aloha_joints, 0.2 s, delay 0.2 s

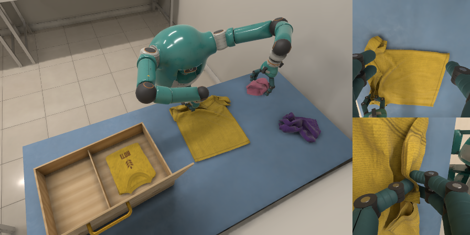R joints 124 54 -95 121 -58 73 81, 305 -71 55, -43 -1 -90, -90 -2 43, 0, tips 0 -5 142, 12 6 144, -12 7 145. L joints 144 80 -91 99 -62 99 50, 480 243 274, 1 -1 -100, 100 0 1, 98, tips 0 58 146, 12 -57 147, -12 -58 146. Torso joints 384. Base. Camera 958 -516 1030, -50 28 -82, 42 91 5
[2.516, 1.396, -1.595, 1.730, -1.076, 1.733, 0.872, 0.78, 0.000, 0.058, 0.146, 0.012, -0.057, 0.147, -0.012, -0.058, 0.146, 2.161, 0.943, -1.665, 2.104, -1.008, 1.273, 1.419, 0.00, 0.000, -0.005, 0.142, 0.012, 0.006, 0.144, -0.012, 0.007, 0.145, 0.384, 0.000, 0.000, 0.000]

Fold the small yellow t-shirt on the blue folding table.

[2.514, 1.395, -1.596, 1.730, -1.077, 1.732, 0.871, 0.78, 0.000, 0.058, 0.146, 0.012, -0.057, 0.147, -0.012, -0.058, 0.146, 2.205, 0.956, -1.657, 2.180, -0.975, 1.250, 1.476, 0.00, 0.000, 0.016, 0.129, 0.012, -0.011, 0.136, -0.012, -0.012, 0.135, 0.384, 0.000, 0.000, 0.000]
